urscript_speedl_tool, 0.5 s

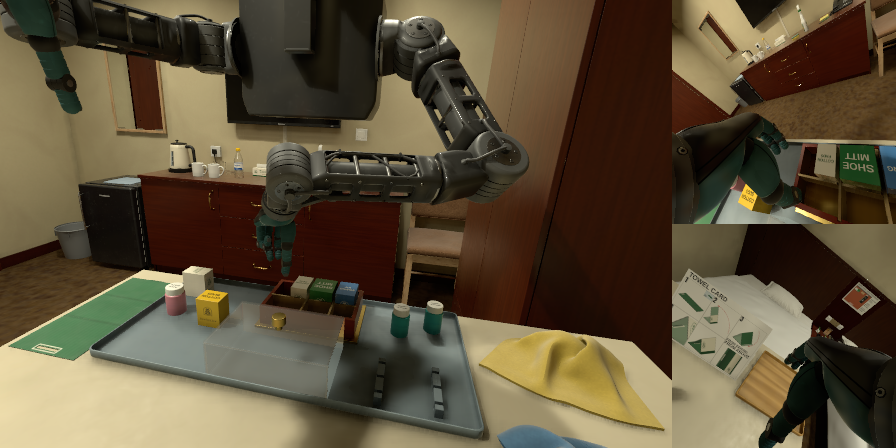R -278 -9 294, 0 100 0, -20 0 -98, 96, tips 15 -12 123, 21 106 124, 4 106 125, -13 107 122. L -103 272 614, -1 100 2, 44 2 -90, 59, tips 15 -9 124, 24 -83 125, 6 -84 125, -10 -40 66. Camera 1204, 1 30 96, 100 -4 0

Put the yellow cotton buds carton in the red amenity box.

speedl(in_tool([0.000, 0.000, 0.000, 0.00, 0.00, 0.00]), a=5) # right
rq_move(0) # right
set_thumb([0.000, 0.000, 0.000]) # right
set_index([0.000, 0.000, 0.000]) # right
set_middle([0.000, 0.000, 0.000]) # right
set_ring([0.000, 0.000, 0.000]) # right
speedl(in_tool([-0.091, -0.025, 0.001, -0.01, -0.01, -0.72]), a=5) # left
rq_move(99) # left
set_thumb([0.000, 0.000, 0.000]) # left
set_index([0.000, 0.000, 0.000]) # left
set_middle([0.000, 0.000, 0.000]) # left
set_ring([0.000, 0.000, 0.000]) # left
